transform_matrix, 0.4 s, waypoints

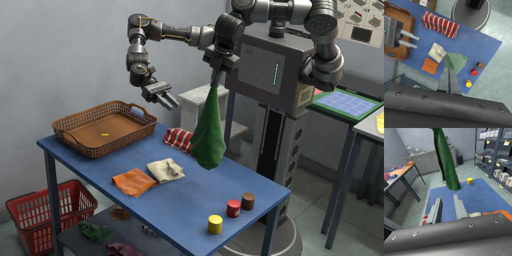R 517 -119 252, 1 95 -30, 100 -1 0, 28. L 515 71 402, -3 -20 -98, -18 96 -20, 2. Base. Camera 1591 918 947, -67 -58 -47, -68 73 7
right matrix: 0.000 1.000 0.006 0.517 0.303 -0.006 0.953 -0.119 0.953 0.002 -0.303 0.252; gripper: 0.028
left matrix: -0.984 -0.177 -0.035 0.515 -0.167 0.964 -0.205 0.071 0.070 -0.196 -0.978 0.402; gripper: 0.002
base: 0.000 0.000 0.000

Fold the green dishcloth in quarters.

right matrix: 0.000 1.000 0.008 0.510 0.304 -0.007 0.953 -0.071 0.953 0.003 -0.304 0.241; gripper: 0.034
left matrix: -0.984 -0.177 -0.035 0.515 -0.166 0.964 -0.206 0.072 0.070 -0.197 -0.978 0.402; gripper: 0.000
